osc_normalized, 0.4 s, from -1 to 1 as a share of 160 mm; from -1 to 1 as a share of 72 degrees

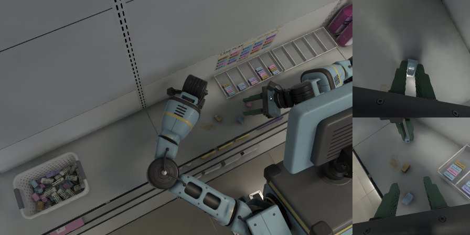R 424 50 1099, 37 67 -65, 87 -49 -1, 44. L 533 229 1028, 1 0 -100, 63 -77 1, 16. Base. Camera 177 484 2136, 30 -16 -94, -44 -90 1

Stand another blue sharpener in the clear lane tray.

[0.000, 0.000, 0.000, 0.000, 0.000, 0.000, 0.21, -0.217, -0.202, 0.165, -0.143, 0.045, -0.194, 0.78, 0.000, 0.000, 0.000]
